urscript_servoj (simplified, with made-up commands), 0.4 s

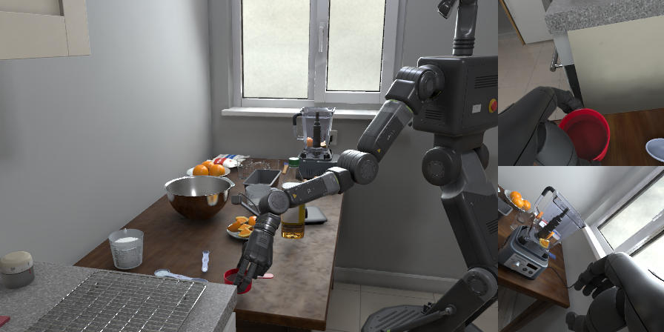R joints -20 55 15 138 41 -47 11, 385 -288 298, 46 4 -89, 81 39 44, 31, tips 15 23 124, 21 70 126, 4 70 125, -13 71 121, -27 72 109. L joints 4 40 80 41 -28 -46 86, 38 887 53, 26 37 -89, 82 -57 0, 67, tips 15 -6 124, 24 -88 125, 6 -87 125, -10 -41 57, -21 -40 52. Torso joints 391. Base. Camera -845 1487 653, 78 -57 -26, -59 -81 -1
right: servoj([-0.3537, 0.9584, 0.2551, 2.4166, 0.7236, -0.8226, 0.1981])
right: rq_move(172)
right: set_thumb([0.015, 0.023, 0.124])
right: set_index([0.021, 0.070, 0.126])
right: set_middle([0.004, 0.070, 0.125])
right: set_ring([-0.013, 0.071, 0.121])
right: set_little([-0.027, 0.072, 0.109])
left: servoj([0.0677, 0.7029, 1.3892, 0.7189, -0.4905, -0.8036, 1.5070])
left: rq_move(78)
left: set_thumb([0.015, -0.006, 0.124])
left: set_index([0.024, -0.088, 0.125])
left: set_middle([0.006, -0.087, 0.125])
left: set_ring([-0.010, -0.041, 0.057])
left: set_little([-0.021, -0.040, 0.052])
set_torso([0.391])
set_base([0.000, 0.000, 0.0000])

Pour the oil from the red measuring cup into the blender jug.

right: servoj([-0.3532, 0.9596, 0.2567, 2.4176, 0.7252, -0.8239, 0.1990])
right: set_thumb([0.015, 0.024, 0.124])
right: set_ring([-0.013, 0.070, 0.121])
right: set_little([-0.028, 0.073, 0.109])
left: servoj([0.0314, 0.5589, 1.3610, 1.1511, -0.2825, -1.0113, 1.2217])
left: rq_move(118)
left: set_thumb([0.016, -0.026, 0.123])
left: set_index([0.023, -0.078, 0.125])
left: set_middle([0.006, -0.078, 0.124])
left: set_ring([-0.010, -0.044, 0.056])
left: set_little([-0.022, -0.042, 0.051])
